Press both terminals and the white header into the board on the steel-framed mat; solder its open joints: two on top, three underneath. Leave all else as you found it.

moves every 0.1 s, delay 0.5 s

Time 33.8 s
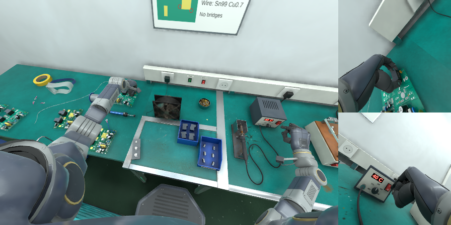C554 R646648335516557581511418556000t521544580i517547624m506543574r490540566l478539560e576628236 L436664414485598512473508404029t516475624i522431625m505431625r490457556l478458551e422604307 E510554

R486481481496497499500 L503467484501503500500e483502488
R479474484492495499500 L506469471500506500500t501461484m500518492
R472468488489493500500 L510476458500509500500
R468464490487493500500 L513484452500511500500
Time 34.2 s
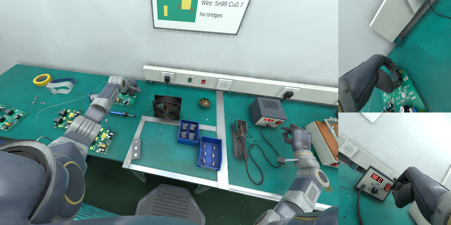C554 R645647331515558580511419557000t521544580i517546624m506543574r490540566l478539560e573629234 L436660414485598512473508404029t518476624i522431625m505433625r490457556l478458551e421604307 E510554

R467464491486492500500 L514491450499513500500
R467464491486492500500 L516496449499515500500t500461484e495517464
R467464491486492500500 L517499449499515500500e498516464
R466464491486492500500 L517501449499515500500e503516464
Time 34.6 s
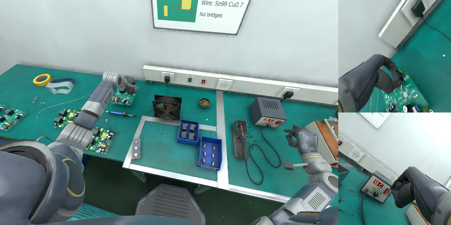C554 R637638325512565575506424565000t521544580i517546624m506543574r490540566l478539560e568630232 L438649405486598514467509406029t519476624i522431625m505433625r490457556l478458551e415606301 E510554

R466464491486492500500 L517501449499516500500
R466464491486492500500e539486496 L517501450499516501500
R467464491486492500500e546481498 L518501450499516501500t500461484i499521493
R468466492487493500500e548476503 L519501450499515500500
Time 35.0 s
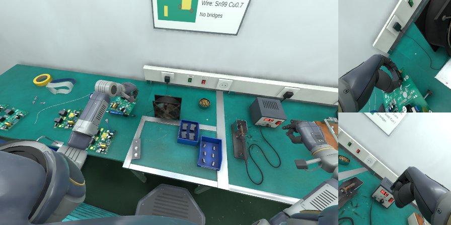C554 R621621321503581559497441581000t521544580i517546624m506543574r490540566l478539560e568630230 L445646381490598517447509416029t517476624i522431625m505433625r490457556l478458551e411618280 E510554

R470468492488493500500 L520502452499515500500
R477476494491495501500 L518502460499512500500
R484484496494497501500 L516502469499510500500e526507480
R488488497495497500500 L515502475500509500500e497498484
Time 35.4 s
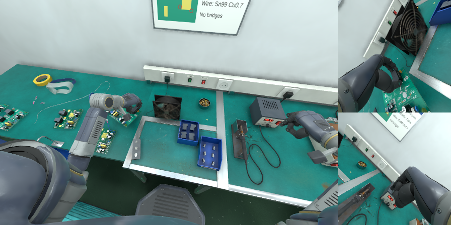C554 R606606316499592540486460591000t521544580i517546624m506543574r490540566l478539560e584624228 L452646360493598519429509430029t517476624i522431625m505433625r490457556l478458551e417625264 E510554

R489488497496497500500 L518503473500509501500e450482485
R488488497496497500500 L523505464499511501500e427469488
R490491497497498500500 L528507457499512500500e437465494
L531507457499512499500e453469502
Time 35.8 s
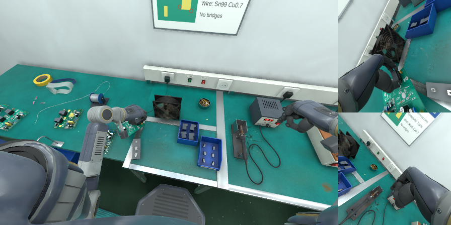C554 R596596314496596527480473594000t521544580i517546624m506543574r490540566l478539560e597616231 L459647344497598520419509442029t515476624i523432625m505432625r490457556l478458551e427629254 E510554

R500499499 L534507459500512499500e464473511
L534506461500512500500e472477520
L532506462500512500500e479481527
L530506463500512500500e486486531
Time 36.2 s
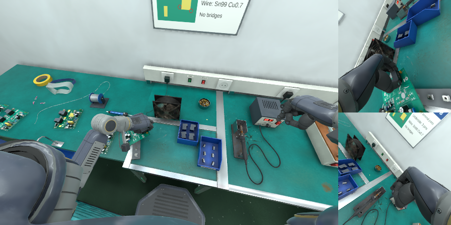C554 R591591313496598520476480595000t521544580i517546624m506543574r490540566l478539560e605609234 L470649329499598520410508457029t515476624i523432625m505432625r490457556l478458551e406619247 E510554

L527505467500510500500e493491530
L522505474500508500500e499496525
L516506480500506500500e502500517
L510508487500504500500
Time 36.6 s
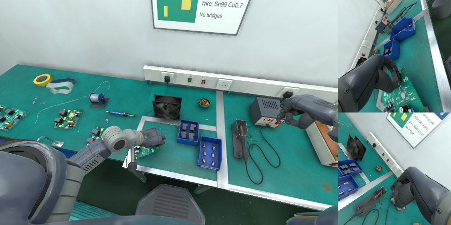C554 R591591313495598520476480595000t521544580i517546624m506543574r490540566l478539560e605609235 L483652313502598520404508472029t515476624i523432625m505432625r490457556l478458551e395611251 E510554

L506510493
L502511496500501500500
L500508498
hold
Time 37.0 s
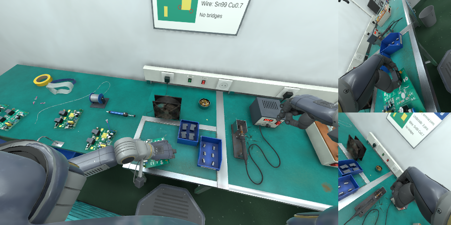C554 R591591313495598520476480595000t521544580i517546624m506543574r490540566l478539560e605609235 L494655300505598519401508486029t515476624i523432625m505432625r490457556l478458551e392607263 E510554

hold
hold
L500499499501500500500
hold
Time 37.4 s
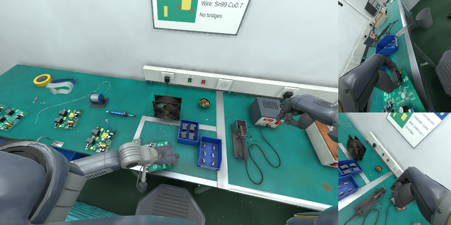C554 R591591313495598520476480595000t521544580i517546624m506543574r490540566l478539560e605609235 L496659298506598519401508489029t515476624i523432625m505432625r490457556l478458551e393608265 E510554

hold
hold
L498505500500500500500
L497510500499501500500
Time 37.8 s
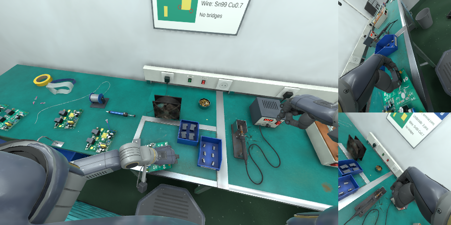C554 R591591313495598520476480595000t521544580i517546624m506543574r490540566l478539560e605609235 L496660297506598519401508489029t515476624i523432625m505432625r490457556l478458551e393608265 E510554

L497510499
L499508499t500469489i499515495m500514494
Lt500489498i500505499m500505499
Lt501501500i500499500m500500499
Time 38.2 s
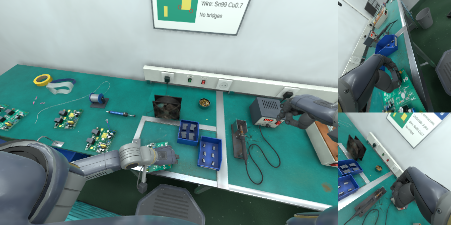C554 R591591313495598520476480595000t521544580i517546624m506543574r490540566l478539560e605609235 L496661298506598519401508489029t515476624i523432625m505432625r490457556l478458551e393608265 E510554

Lt501503500i499498500m500499500
Lt501503500i499497500m500498500
Lt501504500i500497500m500497500
L499501499t501509500i500493500m500492499r500502504l500501503
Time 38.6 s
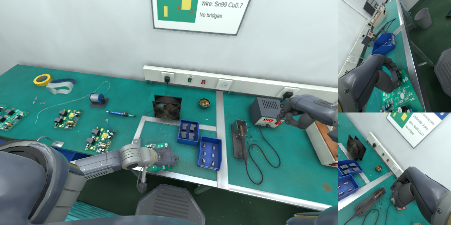C554 R591591313495598520476479595000t521544580i517546624m506543574r490540566l478539560e605609235 L496664298506598518401508490030t514476624i524431625m505431626r490457556l478458551e393607266 E510554

Lt501508500i501495500m501493500
Lt501505500m501497500r500502507l501502506
Lr500500504l501501503
Lt501500501r500500504
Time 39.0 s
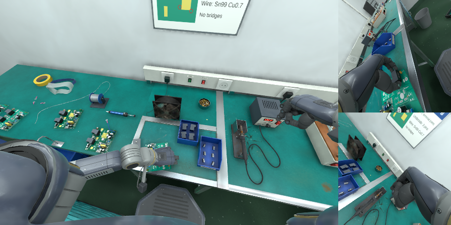C554 R591591313495598520476480595000t521544580i517546624m506543574r490540566l478539560e605609235 L496664298506598518401508490036t514479624i523428625m505429626r490457556l478458551e393607266 E510554

Ll500500502
Lt501499501r500500502l500500503
Lr500500502l500500502
L500500499t501499500l500500502
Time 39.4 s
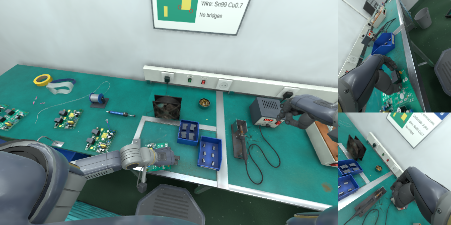C554 R591591313495598520476479595000t521544580i517546624m506543574r490540566l478539560e605609235 L496664298506598518401508490048t515486624i524423625m506423625r490459562l479461556e393607266 E510554

L500493499r500501501
L500484499t502499500
L499477500t500499500l501500500e499499499
L499475500e499500499
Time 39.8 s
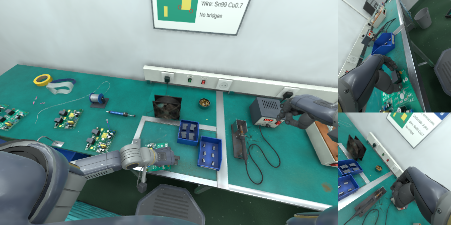C554 R591591313495598520476479595000t521544580i517546624m506543574r490540566l478539560e605609235 L496664298506598518401508490047t515485625i524423625m506423625r490459565l478461558e393607266 E510554

L500479499e500500502
L500486499
L499493500
hold
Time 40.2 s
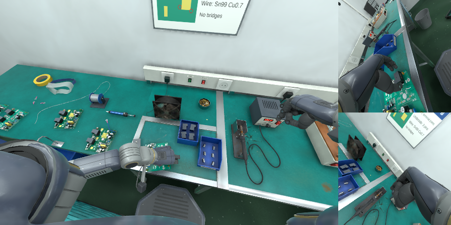C554 R591591313495598520476480595000t521544580i517546624m506543574r490540566l478539560e605609235 L496658297506598518401508490046t516484625i524423625m506423625r490460566l478461560e392607266 E510554

L500499499
hold
hold
L499500499
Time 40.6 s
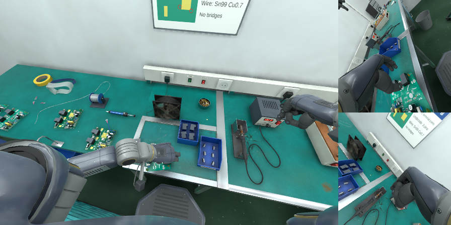C554 R591591313495598520476480595000t521544580i517546624m506543574r490540566l478539560e605609235 L496651298506598518401508490046t515484625i524423625m506423625r490460566l479461559e392606267 E510554

hold
Lt499503500i499496501m500504498
Lt500511501i497486502m499520487
Lt500521500i495478500m499528472
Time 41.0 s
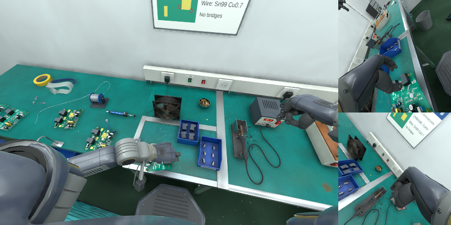C554 R591591313495598520476480595000t521544580i517546624m506543574r490540566l478539560e605609235 L496651297506598518401508490046t515484625i524423625m506423625r490460566l479461559e392606267 E510554

Lt500524498i494478497m500527458
Lt500517497i494486496m501513465
Lt500509498m501504483
Lm500501494
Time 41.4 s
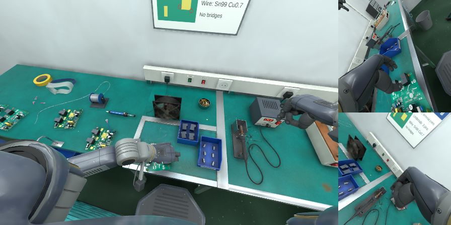C554 R591591313495598520476480595000t521544580i517546624m506543574r490540566l478539560e605609235 L496651297506598518401508490049t515488625i523417627m506431621r490460566l479461559e392606267 E510554

Li500499500m500500496
Lt500495501i500504501
L496496503500497500500t500488501i500517500
L492491509500493500500t500487501i500518497
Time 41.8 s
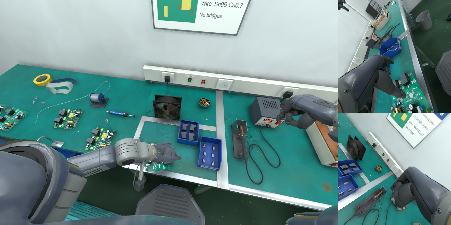C554 R591591313495598520476480595000t521544580i517546624m506543574r490540566l478539560e605609235 L496651297506598518401508490070t515511623i515395624m506456578r490460566l479461559e392606267 E510554

L485486516499489499500t500489498i500515490
L480481522499485499500t500489492i501513484
L477478526499483500500t500487484i501511487
L476477527499482500500t500490485i501510493
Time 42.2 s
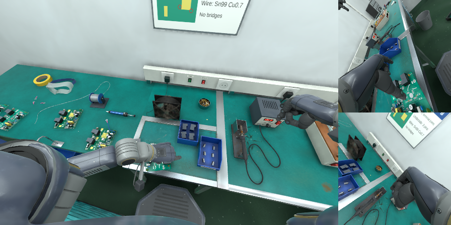C554 R591591313495598520476480595000t521544580i517546624m506543574r490540566l478539560e605609235 L495651298506598518401508488063t515507624i515401625m506456574r490460566l479461559e392606266 E510554

L475478527499482499500t501489490i501509499e502503488
L473480526499482499500t501489496i501512500
L470484524499482499500t501490498i501511500
L468487522500482499500t501491500i501505500e491489494
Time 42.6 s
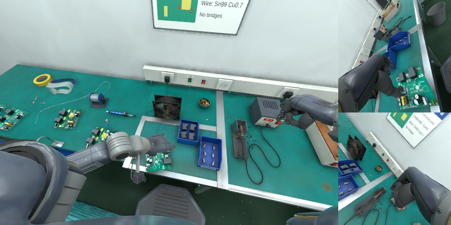C554 R591591313495598520476479595000t521544580i517546624m506543574r490540566l478539560e605609235 L487643307503598517406508468035t516489616i516423609m506456574r490460566l479461559e390605261 E510554

L466490521500482499500t501494500i500503500e488486493
L464493521500482499500t501493500
L462494520500482498500t500504499i501503499
L462494519500482498500t499505500i500501500
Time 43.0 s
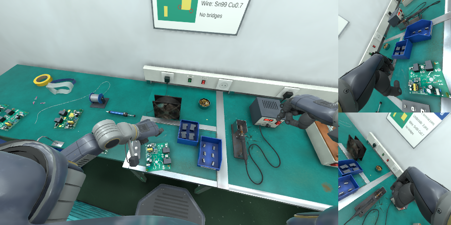C554 R591591313495598520476479595000t521544580i517546624m506543574r490540566l478539560e605609235 L476635319500599516418509443015t516476606i518436608m506456574r490460566l479461559e390606256 E510554

L463494520500482499500t500498500
L463494520499482499500t500497500
L462494520499482498500t501496500
L462495520500482498500t500500499i500501499
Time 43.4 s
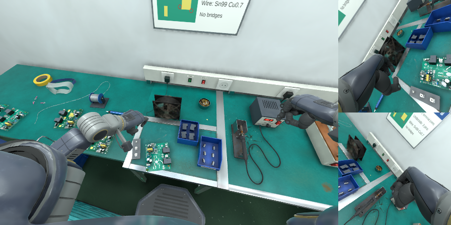C554 R591591313495598520476480595000t521544580i517546624m506543574r490540566l478539560e605609235 L460631328498599515437510423007t518469606i518439608m506456574r490460566l479461559e387601251 E510554

L463494519500482499500t501498499i501504498m500500498r500500498l500500499
L463494519500482499500t500499500i500501500m500500501r499500500l500501500
L463494520500482498500t500498500i500502500m501500500l500500499e503505508
L463494520500482498500t500499501i500498501m500500501r500500501l500500501e503505511
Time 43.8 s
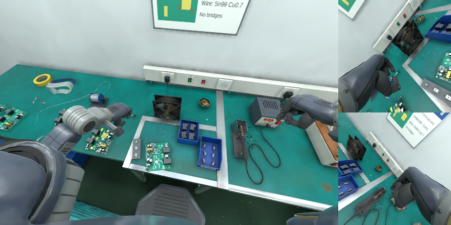C554 R591591313495598520476480595000t521544580i517546624m506543574r490540566l478539560e605609235 L444628338497599513461511409006t517469606i518439608m506456574r490460566l479461559e388602248 E510554

L463494519500482499500e500501513
L462494519500482499500e497497514
L461494517500482499500e497496513
L462495514500482498500e497496511
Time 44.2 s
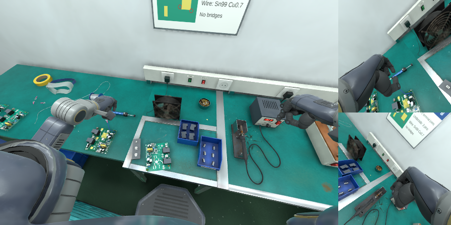C554 R591591313495598520476479595000t521544580i517546624m506543574r490540566l478539560e605609235 L427626347497599511487511401004t518468606i518441607m506457574r490460565l479461559e389603250 E510554

L461496511500482498500e497496509
L460497509501482499500e498497508
L460498505501482499500e499498505
L459499502501482498500e499498503
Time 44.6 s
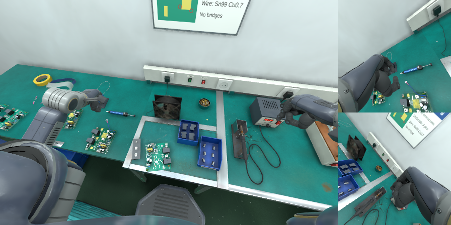C554 R591591313495598520476480595000t521544580i517546624m506543574r490540566l478539560e605609234 L411624355496599510515510402004t518467607i519439608m506456574r490460566l479461560e388603256 E510554

L459499499501482498500e498497502
L458500497501482498500
L457501494501482498500
L457502490501482499500
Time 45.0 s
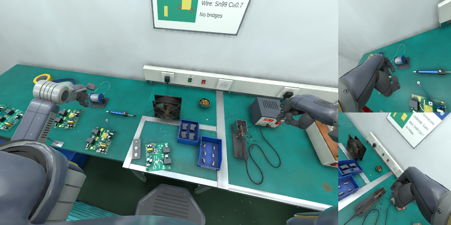C554 R591591312495598520476480595000t521544580i517546624m506543574r490540566l478539560e605609234 L393623360497600509541509409004t518467607i519439608m506456574r490460566l479461560e387601259 E510554

L457503488502482499500e499499496
L457503487502482498500e498497496
L456503486502482498500e498497498
L456503486502482498500e498497500
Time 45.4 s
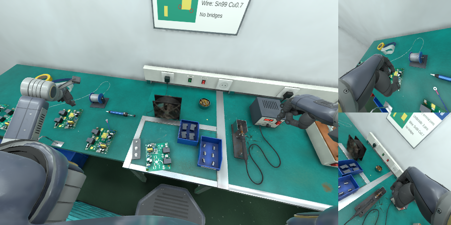C554 R591591312495598520476480595000t521544580i517546624m506543574r490540566l478539560e605609234 L375623359498600509565508424004t518467607i519439608m506456574r490460566l479461560e387600260 E510554

L456503486502482499500e497496503
L457502487502483499500e496494505
L457503487502483498500
L456503486501482498500
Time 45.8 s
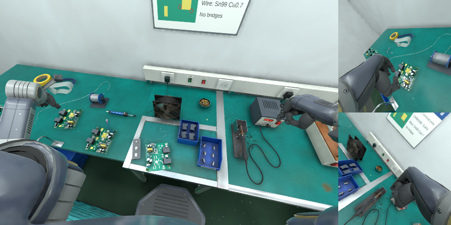C554 R591591313495598520476480595000t521544580i517546624m506543574r490540566l478539560e605609235 L358624355499599511581508442004t518467607i519439608m506456574r490460566l479461560e386600258 E510554

L457503486501482498500
L457503486502482498500
L457502487502482499500e493484514
L458502487502482499500
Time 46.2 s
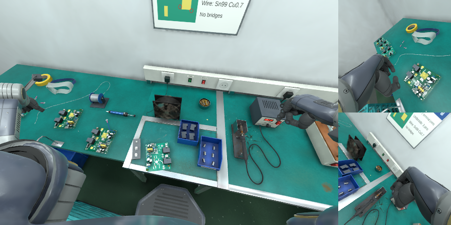C554 R591591313495598520476480595000t521544580i517546624m506543574r490540566l478539560e606609235 L336626349499599514595506469004t518467607i519439608m506456574r490460566l479461560e385597260 E510554

L462502488502484499500
L468502489501487499500
L475501491501490499500
L483500494501492500500
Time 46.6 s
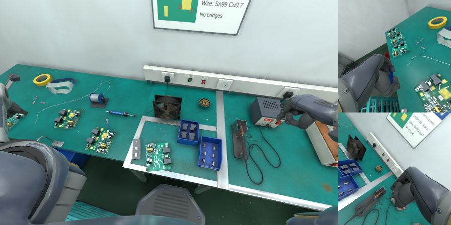C554 R591591313495598520476480595000t521544580i517546624m506543574r490540566l478539560e606609235 L319628344499599515600503493004t518467607i519439608m506456574r490460566l479461560e383594264 E510554

L491499496
hold
hold
L501499499500499500500
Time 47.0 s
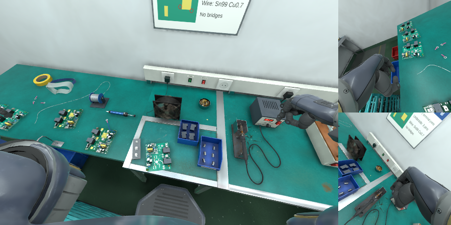C554 R591591313495598520476480595000t521544580i517546624m506543574r490540566l478539560e606609234 L302629339498599517599500517004t518467607i519439608m506456574r490460566l479461560e381585274 E510554

hold
L500499499500500500500
hold
L501499499
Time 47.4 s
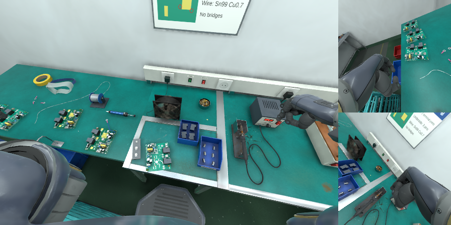C554 R591591312495598520476480595000t521544580i517546624m506543574r490540566l478539560e606609234 L300629339497598517598500520004t518467607i519439608m506456574r490460566l479461560e381583276 E510554

B505501500
B517503500
B529505500
B533506500
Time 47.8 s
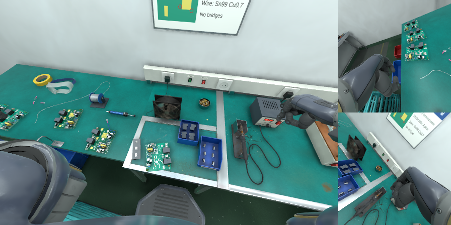C554 R591591312495598520476480595000t521544580i517546624m506543574r490540566l478539560e606609234 L299629338497599517598500521004t518467607i519439608m506456574r490460566l479461560e381583276 E510554

B526505500
B512503500
hold
hold
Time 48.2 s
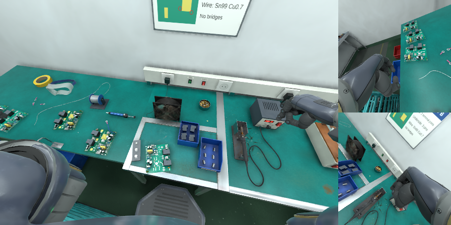C553 R591591313495598521476479595000t521544580i517546624m506543574r490540566l478539560e606609237 L300629339497598518598500521004t518467607i519439608m506456574r490460566l479461560e381583279 E510554

hold
hold
hold
hold
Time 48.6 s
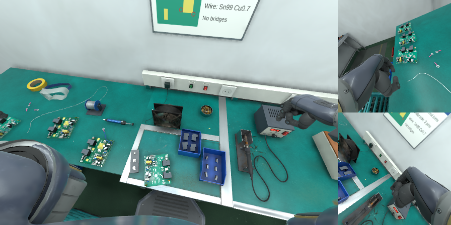C554 R591591311495598519476480595000t521544580i517546624m506543574r490540566l478539560e606609232 L300630337497599516598500521004t518467607i519439608m506456574r490460566l479461560e381583273 E510554

hold
hold
hold
hold
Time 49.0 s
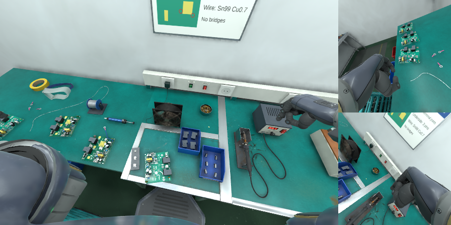C554 R591591313495598520476479595000t521544580i517546624m506543574r490540566l478539560e606609235 L300629339497598517598500521004t518467607i519439608m506456574r490460566l479461560e381583277 E510554

R501504500e500504501 L501503500e500504501
R501511500e500510501 L501509500e500510501
R501517499e500517500 L501517499e500517501
R500523498e498522499 L500522499e501521501
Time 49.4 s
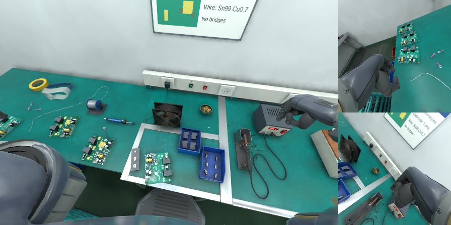C554 R591591312495598520476479595000t521544580i517546624m506543574r490540566l478539560e606609235 L300629339497598517598500521004t518467607i519439608m506456574r490460566l479461560e381583277 E510554

R500526498e496525499 L500525499e501523501
R501524499e497524499 L501523499e501522501
R501520499e500519500 L501518499e500520500
R501518499e502518501 L501516499e500519500
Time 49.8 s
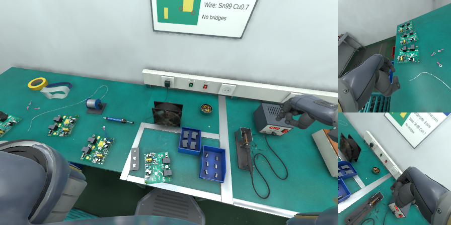C554 R591591313495598520476480595000t521544580i517546624m506543574r490540566l478539560e605609234 L300630339497599517598500521004t518467607i519439608m506456574r490460566l479461560e381583276 E510554

R501519498e501520501 L500518499e500519500
R501521499e500521500 L500520499e500520501
R501520499e501520500 L501519499e500520501
R501519499e501520501 L501519499e500520500
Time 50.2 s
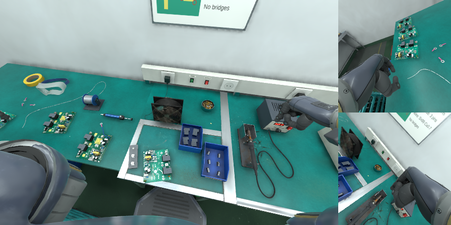C554 R591593313495598520476479595000t521544580i517546624m506543574r490540566l478539560e604610234 L300632338497599517598500521004t518467607i519439608m506456574r490460566l479461560e381583277 E510554

R501518499e502519501 L501517499e500520500
R500514499e505515502 L500513499e499518500
R500507499e505508502 L500506499e499511500
hold
